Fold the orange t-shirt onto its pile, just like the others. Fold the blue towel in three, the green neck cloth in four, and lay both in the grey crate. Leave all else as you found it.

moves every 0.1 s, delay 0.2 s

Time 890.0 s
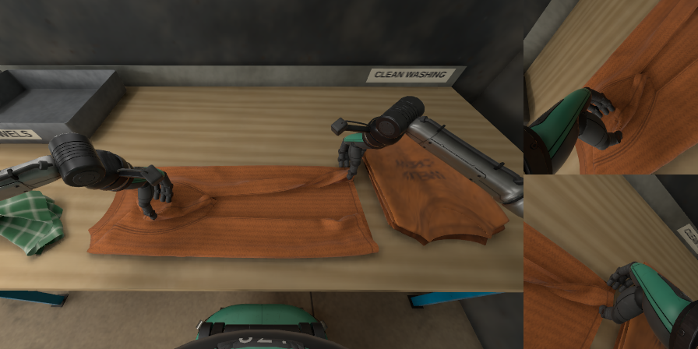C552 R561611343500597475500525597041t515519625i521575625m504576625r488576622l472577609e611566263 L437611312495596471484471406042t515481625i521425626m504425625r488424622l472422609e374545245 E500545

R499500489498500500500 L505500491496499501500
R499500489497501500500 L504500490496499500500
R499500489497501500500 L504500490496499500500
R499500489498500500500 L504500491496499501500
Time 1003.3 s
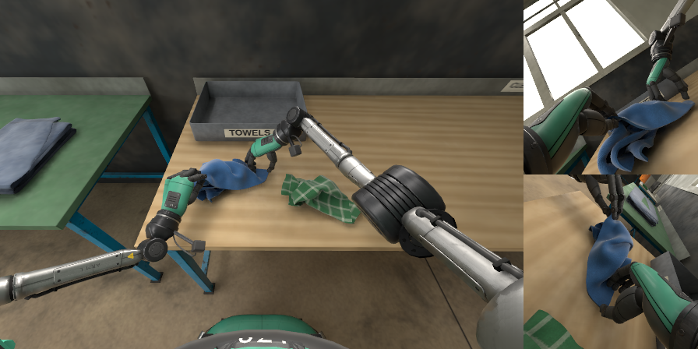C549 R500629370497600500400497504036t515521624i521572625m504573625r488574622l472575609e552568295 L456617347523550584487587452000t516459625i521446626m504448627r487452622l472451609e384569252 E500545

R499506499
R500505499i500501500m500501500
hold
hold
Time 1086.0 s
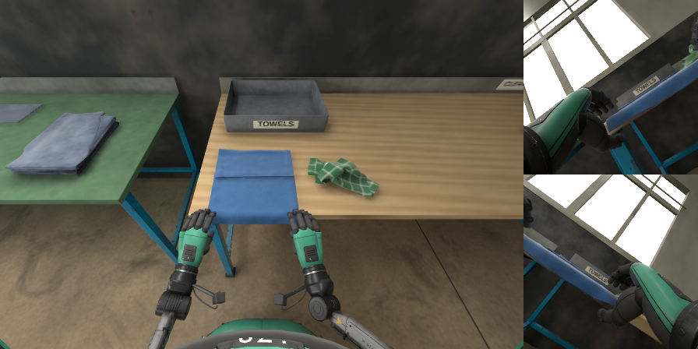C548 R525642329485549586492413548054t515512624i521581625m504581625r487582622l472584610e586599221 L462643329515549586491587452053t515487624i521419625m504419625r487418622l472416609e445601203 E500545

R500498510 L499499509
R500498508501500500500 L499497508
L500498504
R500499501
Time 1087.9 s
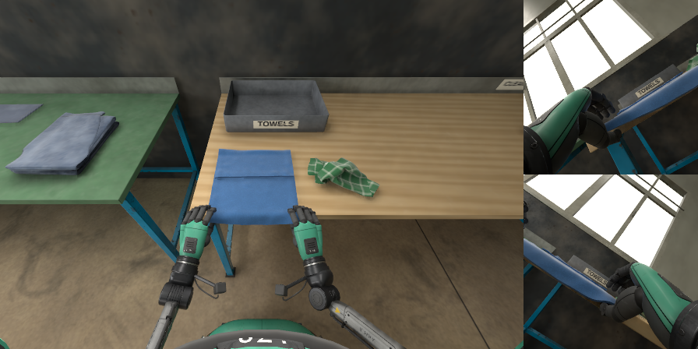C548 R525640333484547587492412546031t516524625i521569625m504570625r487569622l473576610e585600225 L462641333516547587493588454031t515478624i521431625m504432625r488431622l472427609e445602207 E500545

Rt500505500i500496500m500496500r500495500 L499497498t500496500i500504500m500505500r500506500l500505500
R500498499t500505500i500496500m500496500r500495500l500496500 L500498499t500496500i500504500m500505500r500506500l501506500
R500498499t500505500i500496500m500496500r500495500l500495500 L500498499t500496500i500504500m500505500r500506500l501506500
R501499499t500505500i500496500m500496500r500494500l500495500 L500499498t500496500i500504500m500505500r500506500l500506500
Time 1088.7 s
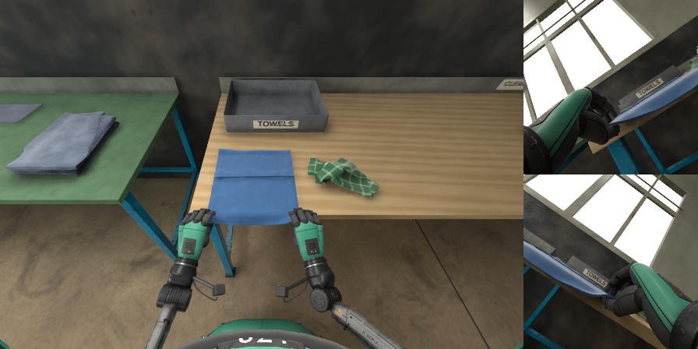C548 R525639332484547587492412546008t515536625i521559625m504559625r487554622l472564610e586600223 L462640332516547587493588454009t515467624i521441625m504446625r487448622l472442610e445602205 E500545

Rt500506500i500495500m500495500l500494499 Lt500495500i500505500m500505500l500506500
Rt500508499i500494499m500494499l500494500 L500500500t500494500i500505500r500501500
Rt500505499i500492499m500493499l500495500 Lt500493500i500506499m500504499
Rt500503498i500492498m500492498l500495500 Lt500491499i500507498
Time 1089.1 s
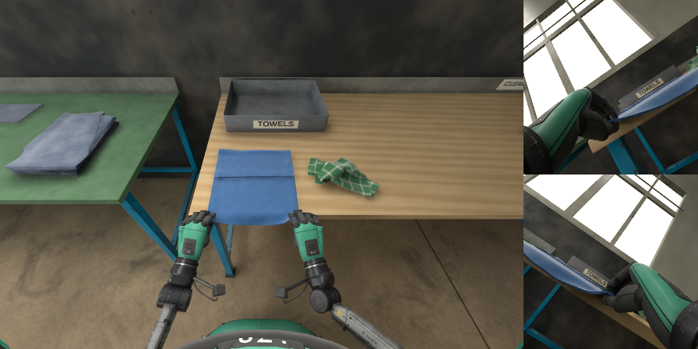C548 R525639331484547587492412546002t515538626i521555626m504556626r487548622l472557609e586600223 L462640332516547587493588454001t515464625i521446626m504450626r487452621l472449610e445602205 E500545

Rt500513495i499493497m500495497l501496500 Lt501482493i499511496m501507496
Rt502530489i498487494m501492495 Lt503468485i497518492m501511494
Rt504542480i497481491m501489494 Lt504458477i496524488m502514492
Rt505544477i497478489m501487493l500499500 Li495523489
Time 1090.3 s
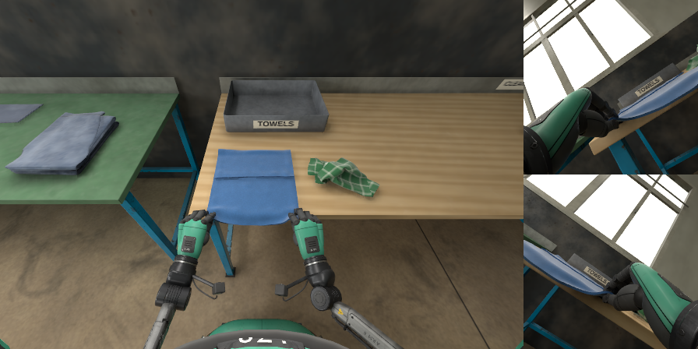C548 R526637332486552584492414551000t516540626i522553626m503556627r487547622l472549609e586599221 L462638332514551585492586450000t516461625i522447626m503455625r487453621l472451610e445601204 E500545

R500483505487502498500e472504476 L500483505487498502500
R501484505488502498500e477503485 L501485505487498502500
R501484507488501498500e500501504 L501485506487499502500
R500485507487500498500t504540478 L501486507487500502500
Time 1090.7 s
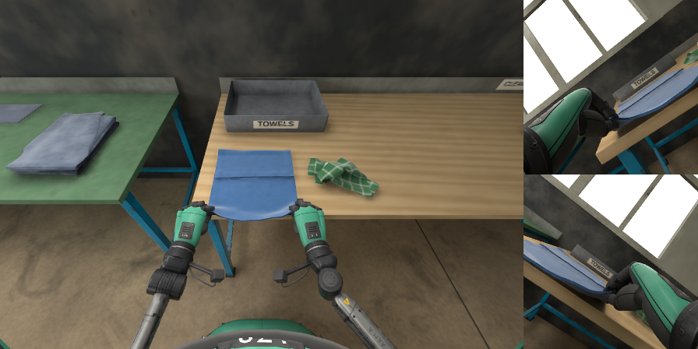C548 R526630334490567573491426567000t516541625i522554626m503555627r487547622l472549609e578600212 L461631334511566574491575434000t516461625i522448626m503455625r487453621l472451610e441600202 E500545

R500487508486500497500 L500487508486500502500
R500488508484500497500 L500486508484500502500
R500489508483500497500 L500487508483500502500
R499489508483500497500 L500488509484500502500
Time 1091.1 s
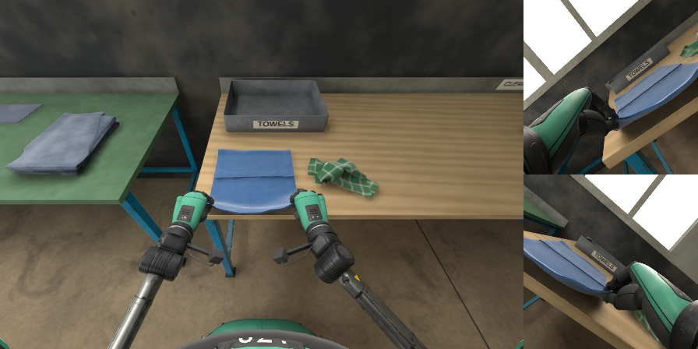C548 R526625336492580559490441580000t516542625i522554626m503554626r487547622l472549609e583600219 L461626336508581559489559420000t516461625i522448626m503455625r487453621l472451610e432601206 E500545

R500491509484500498500 L500490509485500502500
R500493509486500499500 L501492508486500502500e490503533
R500494508488500499500 L501495507487500502500e493502530
R500496507489500498500 L500496507489501502500e498502526
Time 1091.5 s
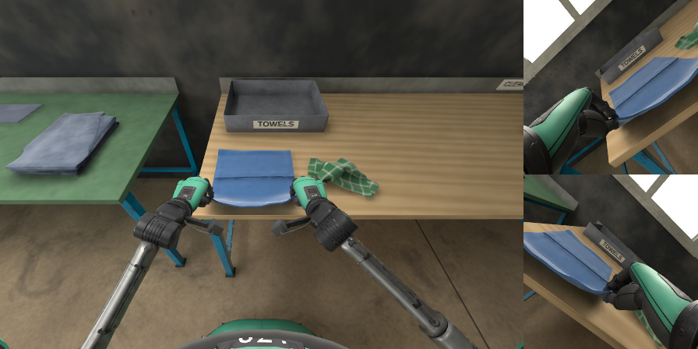C548 R526621339495592538488462592000t517542625i522554626m503553626r487547622l472549609e588599234 L462622339506592538487539409000t516461625i522448626m503455625r487453621l472451610e426603219 E500545

R500497504493500499500 L500497505493501501500e500501517
Le500501507
R500499500
hold
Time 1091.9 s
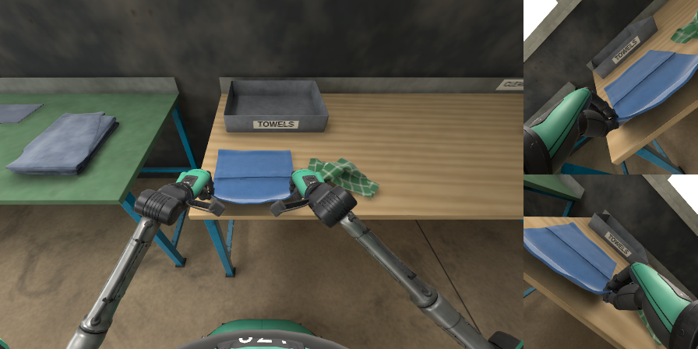C548 R525620341496597525487474596000t517542625i522554626m503553626r487547622l472549609e587598243 L462621341504597526486526405000t516461625i522448626m503455625r487453621l472451610e424604230 E500545

hold
hold
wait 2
L500500500
hold
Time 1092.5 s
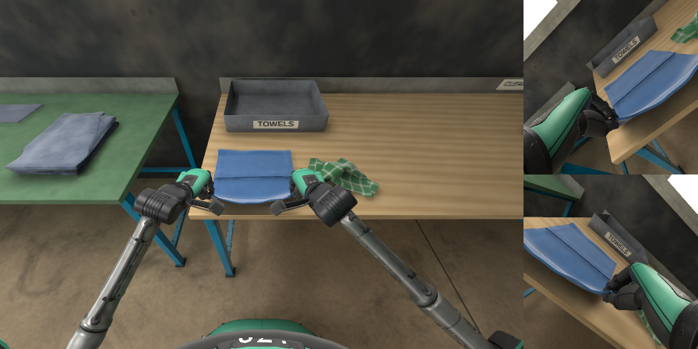C548 R525620341496597526487474596000t517542625i522554626m503553626r487547622l472549609e587598244 L462621341504596526486526405000t516461625i522448626m503455625r487453621l472451610e424604230 E500545

hold
L500500500 B501500500
B505500500
B511500500
B517500500
B524500500
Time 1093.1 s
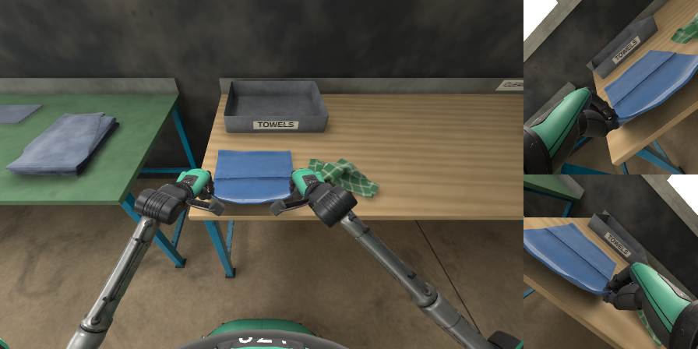C548 R525619341496596526487474596000t517542625i522554626m503553626r487547622l472549609e587598244 L462621341504596526486527405000t516461625i522448626m503455625r487453621l472451610e424604231 E500545

B530500500
B535500500
B539500500
B542500501
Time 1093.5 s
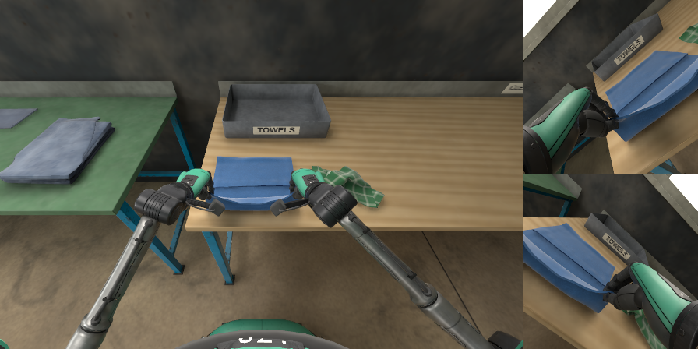C548 R525620341496597526487474596000t517542625i522554626m503553626r487547622l472549609e587598242 L462621341504596526486526405000t516461625i522448626m503455625r487453621l472451610e424604229 E500545

B543500501
B543500500
B541500500
B539500500
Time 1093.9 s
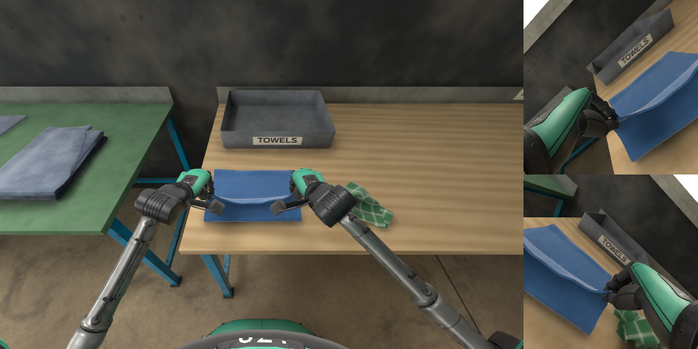C548 R525620341496597526487474596000t517542625i522554626m503553626r487547622l472549609e587598241 L462621341504597526486526405000t516461625i522448626m503455625r487453621l472451610e424604228 E500545

B535500500
B531500500
B525500500
B518500500
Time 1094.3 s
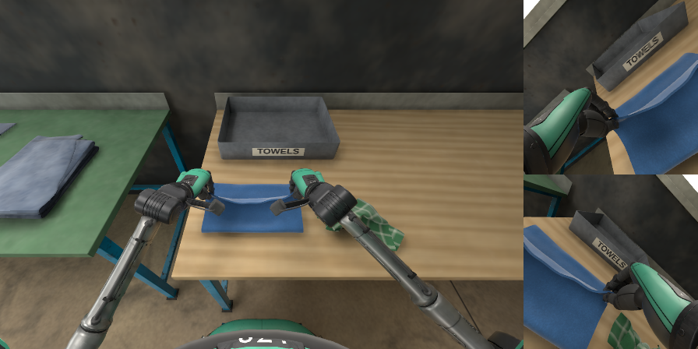C548 R525620341496597526487474596000t517542625i522554626m503553626r487547622l472549609e587598243 L462621341504597526486526404000t516461625i522448626m503455625r487453621l472451610e424604230 E500545

B511500500
hold
hold
hold
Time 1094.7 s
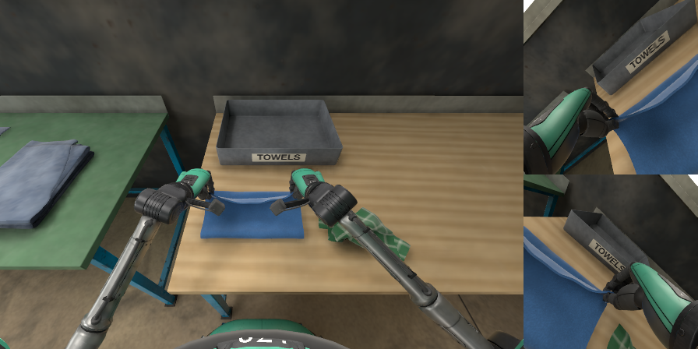C548 R525620341496597525487474596000t517542625i522554626m503553626r487547622l472549609e587598243 L462621341504597526486526404000t516461625i522448626m503455625r487453621l472451610e424604230 E500545

hold
hold
R500501503496500499500 L500501503496500500500
R500501504493500499500 L500500503493500501500
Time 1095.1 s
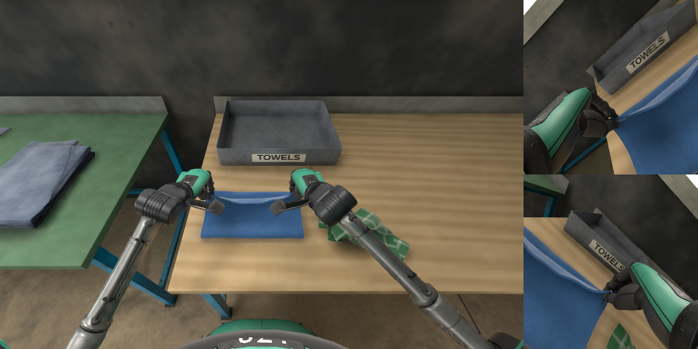C548 R525620341496597526487474596000t517542625i522554626m503553626r487547622l472549609e587598244 L462621341504596526486526405000t516461625i522448626m503455625r487453621l472451610e424604231 E500545

R500501504490500499500 L500500504491500501500
R500501505489500498500 L500501505489500502500
R500502506488500498500 L500503507487500502500
R500503507487500498500 L500503507486500502500
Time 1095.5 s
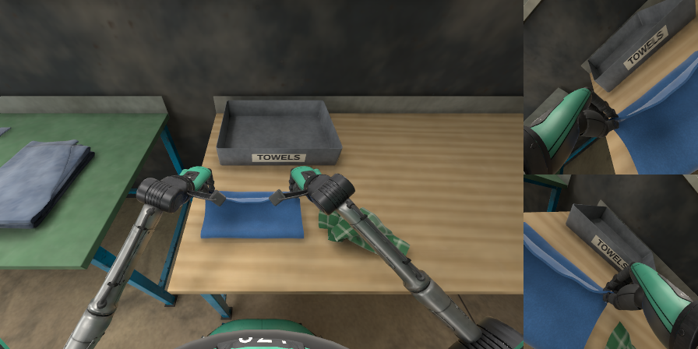C548 R526620342498599515487485598000t517543625i522554626m503553626r487547622l472549609e585598248 L462622342502599515486516402000t516461625i522448626m503455625r487453621l472451610e425604236 E500545

R501504508485500498500 L500504507485500502500
R500505508485500498500 L500504508485500502500
R500506508484500497500 L500505508485500502500
R500506508484500497500 L500506508484500502500
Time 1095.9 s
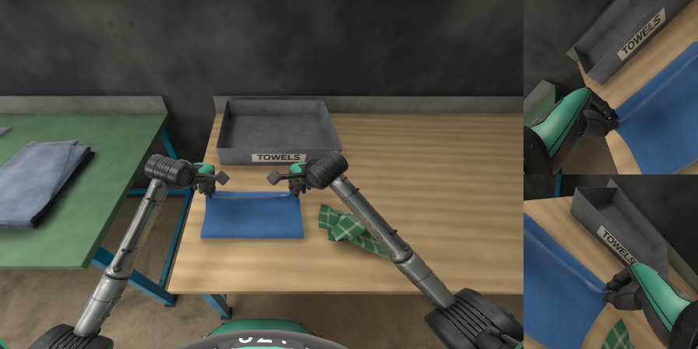C548 R526623345501600491487509599000t517543625i522554626m504553625r487547622l472549609e579596261 L461624345498600491486491401000t516461625i522448626m503455625r487453621l472451610e428602252 E500545

R500506508484500497500 L500507508484500502500
R500508508484500498500 L501507509484500502500e504486532
R500509508485500498500 L501508508484500502500e500483532
R500509508485500497500 L499508508485500502500e502483529
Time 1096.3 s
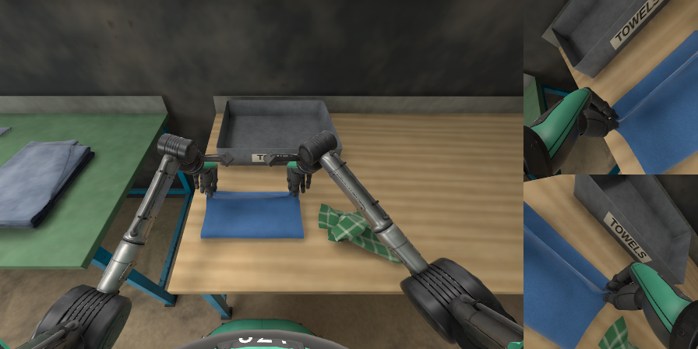C548 R526625347504595470487530594000t517543625i522554626m504552625r487547622l472549609e574594269 L461626347496595470486470406000t516461625i522448626m503455625r487453621l472451610e431599262 E500545

R500509507486500497500 L500509508486500502500e503483527
R500510507487500498500e489483522 L500510508486500502500e502481527
R501510507488500498500e493480523 L500510507487500502500e501481525
R502509507489500498500e492480521 L500509506489500501500e503481522
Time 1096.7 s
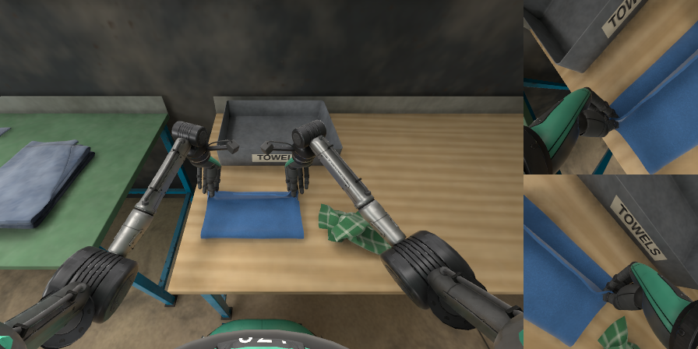C548 R526630350507585447488553584000t517543625i522554626m504552625r487547622l472549609e566586281 L461631350492584447488446416000t516460625i522449626m503455625r487453621l472451610e432590278 E500545

R501509505490500498500e490482518 L500509505491500501500e505483519
R501506504492500499500e490485514 L500507504493500501500e506485515
R501503502496500499500e494492508 L499504502496500501500
hold
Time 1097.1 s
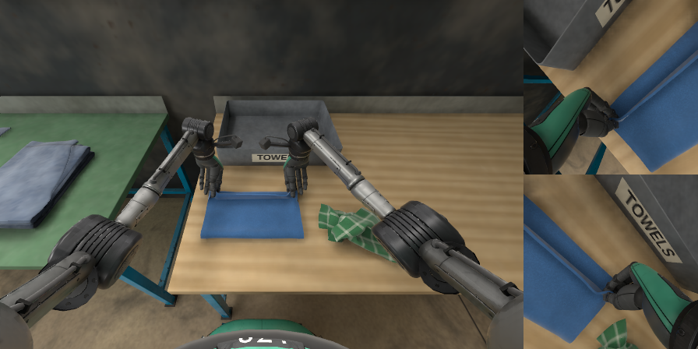C548 R526633351509575434490566574000t517543625i522554626m504552625r487547622l472549609e561578289 L461634352491575435489434426000t516460625i522449626m503455625r487453621l472451610e434582286 E500545

R501500500
hold
Rt503537479i497478490m501490495 L500499500t504461478i497523489l500499500
R501498501503500501500t501523488i498489495m501499498r499508501l498507501 L499497501502500500500t502475488i498511495m501499498r499491502l498493501
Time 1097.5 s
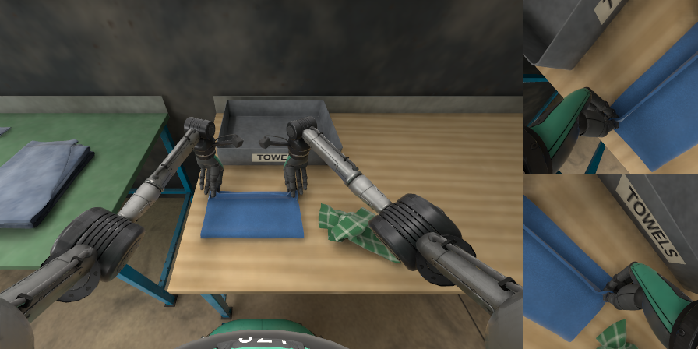C548 R526633352509574434490567574000t517543625i522554626m504552625r487547622l472549609e561578290 L461634352490575434489433426000t516460625i522449626m503455625r487453621l472451610e434581287 E500545

R501495502505500501500t499493499i499511500m500516501r499520502l497523502 L499494502505500499500t500505498i500486501m500480501r499479502l497481502
R501495502506500501500t499474500i500526500m501527501r500529501l499529501 L499494502506500499500t500525499i500476500m500470502r499473500l500469500
R501496502507500501500t499467500i499521499m500523500r500524499l502522499 L499495502507500499500t499532500i499475499m501473501r500476499
R500497503507500501500i499517499m500515500r501514498l502511498 L500497503507500499500t499523500i499482498m502485499r501486499
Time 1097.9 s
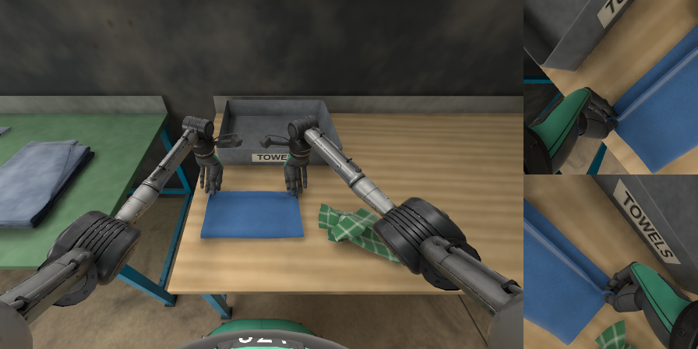C548 R526632353508579439489562578016t516535624i521566626m504567626r486567624l470570611e564579288 L461633353491578438489438423015t516466624i522436627m502436626r486433623l470431612e432583285 E500545

R499497504507500501500t500490499i500506499r501506498l502507498 L500498504507500499500t500509500i500492499m501492499r501493499l502494499
R500498504507500501500t500498500m500502500 L500498504507500499500l501497499
R500498504508500501500 L500498504508500499500t500499500
R500498503508500502500 L500499503508500499500t500499500
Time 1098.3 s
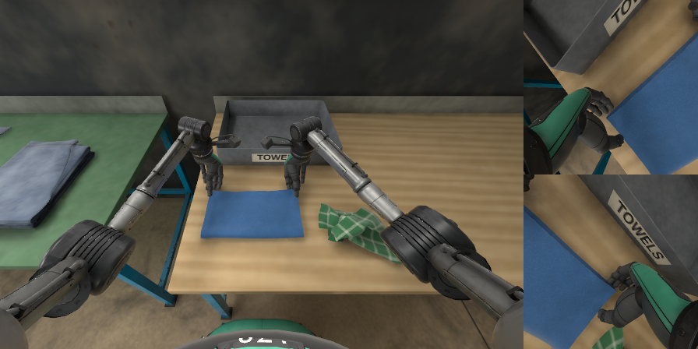C548 R526631354507584446489554583055t515512624i521581625m504582626r488581622l472583609e566581286 L461632354492584446488446417054t515489624i521419625m504420625r487419622l472417610e431585283 E500545

R500499503508500502500 L500499503508500499500
R499500503508500501500 L500499503508500499500
R498501503508500501500 L501501504508500499500
R498501504508500501500 L501502504508500499500
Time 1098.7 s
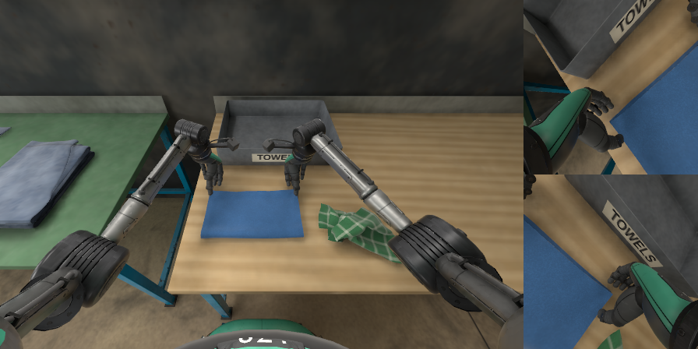C548 R526631357506590457488543589054t515512624i521581625m504581625r488581621l473584609e570583283 L461632357494590457487456411054t515488624i521418625m504419625r487418621l472416609e428587279 E500545

R499502503508500501500 L501501503509500499500
R499502502508500501500 L502501502508500499500
R499503502507500501500 L502502502507500499500
R498502502506500501500 L502503502506500499500
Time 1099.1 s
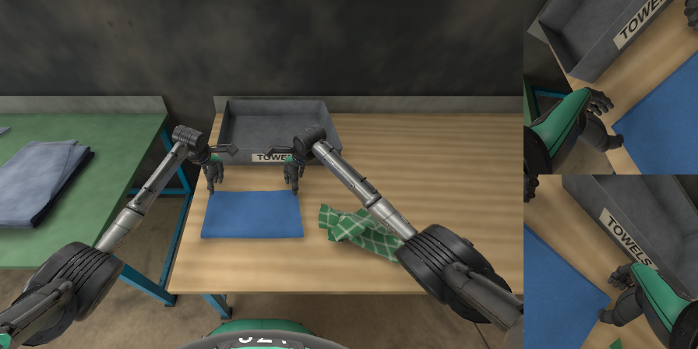C548 R526632358504595468487532594054t515512624i521581625m504581625r488581621l473584609e572586280 L462633358495595468486468406054t515488624i521418625m504419625r487418621l472416609e426590275 E500545

R497502501506500501500 L501502501506500499500
R497503501506499501500 L501503502506500499500
R498503503505499501500 L502503503505500499500
R499502502503500501500 L502502502503500499500
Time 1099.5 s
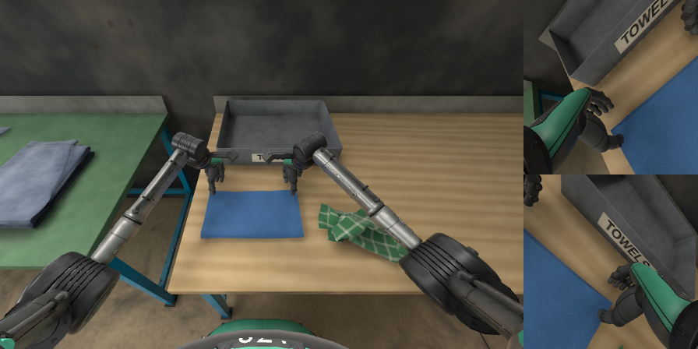C548 R524633359503597478487523597054t515512624i521581625m504581625r488581621l473584609e574588277 L463634360496597477486477404054t515488624i521418625m504419625r487418621l472416609e424592272 E500545

R499502501502501501500 L502502501502500500500
R499501501502500500500 L501501501
R499500501 L501500501501500500500
hold
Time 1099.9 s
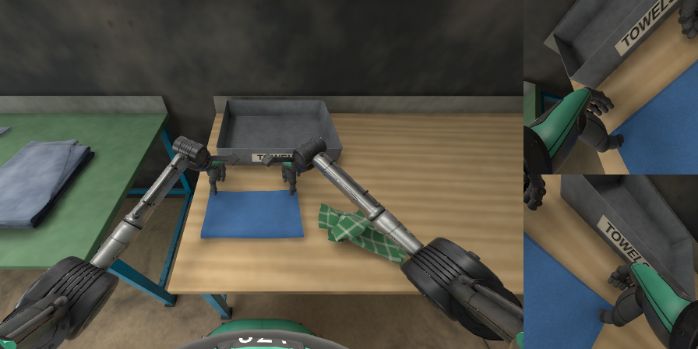C548 R524634361502598482487518597054t515512624i521581625m504581625r488581621l473584609e574589276 L463635361497598482486482403054t515488624i521418625m504419625r487418621l472416609e424593270 E500545

hold
R500500500
hold
Rt500504500i500497500m500497500r500497500l500496500 L500500499t500497500i500503500m500503500r500503500l500503500
R498499497t500506500i500495500m500495500r500495500l500494500 L501499497t500495500i500505500m500505500r500505500l500506500
R497498494i500495500m500495500r500495500 L502498494500499499500t500495500i500505500m500505500r500505500
R497498492500501500500t500504500i500498500m500499500l500497500 L503498492t500499500i500501500m500501500r500504500l500503500
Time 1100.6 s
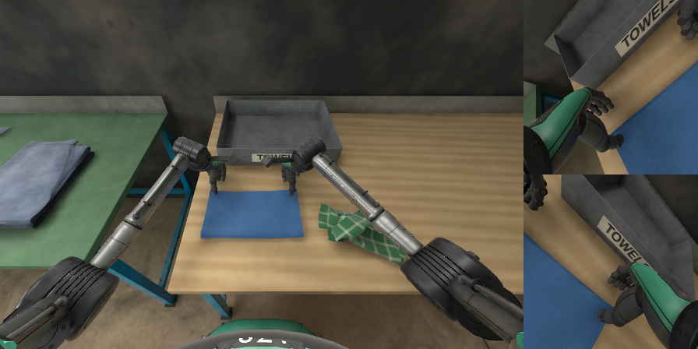C548 R524634361503598483486517598053t515513624i521580625m504580625r488581621l473583609e574589276 L464635361497598482486482403053t515487624i521419625m504420625r487419621l472417609e424593270 E500545

R497498492t501514498i499493499m500497499 L503500491t500491499i500505499m500502499
R497500491t500501500i500499500m500499500 L503501491t500499500i500502500m500501500
R497502491t500509498i500494499m500496499 L503502491t500495500i500503500m500502500
R498503492t499494501i500502501m500500501 L502503492t500502501i500499501m500501501
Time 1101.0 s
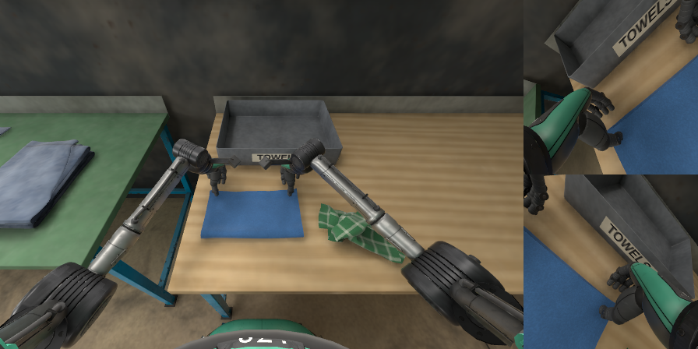C548 R522634358502599483487517598039t515521624i521575625m504576625r488576621l473577609e575590274 L465635358498598483486482403043t515482624i521424625m504424625r487425621l472422609e424594268 E500545

R499503493 L501504494
Rt500494501 L501502497
Ri500501500 Lt500501500
hold
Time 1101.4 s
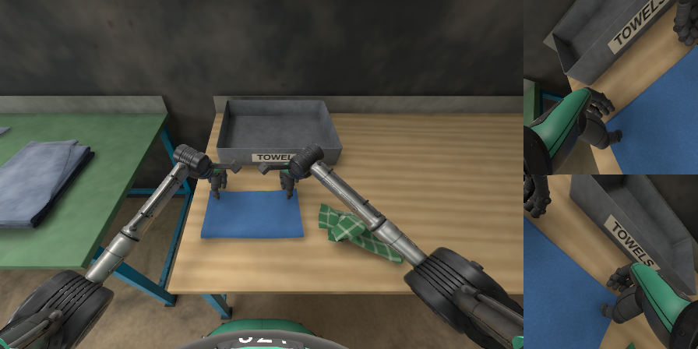C548 R522635354502599483487517598038t515521624i521574626m504575626r488576621l473577609e576591272 L466636355498598482486482403040t515480625i521425626m504425626r487425621l472422609e423595265 E500545

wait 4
R499499499
hold
hold
hold
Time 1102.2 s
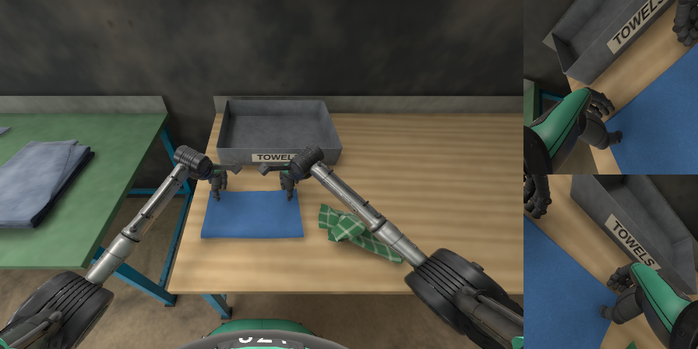C548 R521635354502598483487517598040t515519624i521575626m504575626r488576621l473577609e576591272 L466636354498598482486482403041t515481625i521425626m504426626r487425621l472422609e423595265 E500545

R500501500 L500501499
R500503500 L500504499
R500505500 L500506500
R500506499 L500506500
R501506499 L500505499
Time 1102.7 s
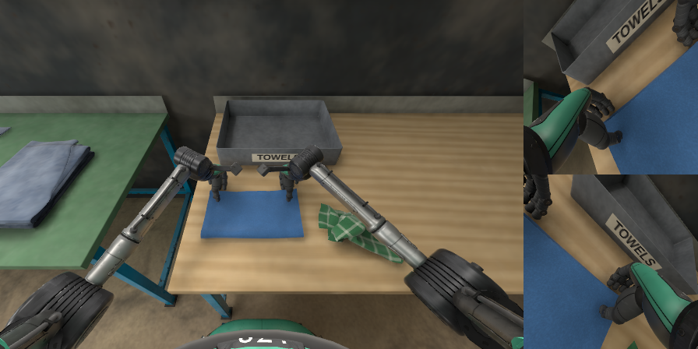C548 R521636354502598483487517598040t515519624i521575626m504575626r488576621l473577609e576591272 L466637354498598482486482403041t515481625i521425626m504426626r487425621l472422609e423596265 E500545

R501504500
hold
L500503499
Lt500499499i500500499
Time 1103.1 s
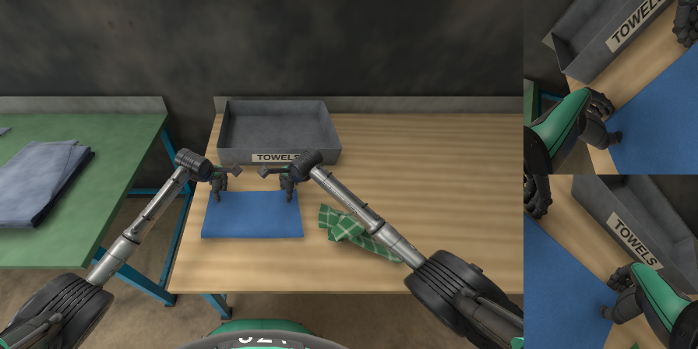C548 R521637354502599483487517598040t515519624i521574625m504575626r488576621l473577609e575592272 L466638355498599483486483402041t515481624i521425625m504426626r487425621l472422609e423596265 E500545

R500503499i500501500m500500499
hold
Ri500502500 L499502500m500499500
Li500500501
L500502500500500500500
Lt499499501
hold
R501503499498500500500t500505500i500496500m500496500r500496500l500494500 L500502499498500501500t500495500i500505500m500505500r500505500l500505500
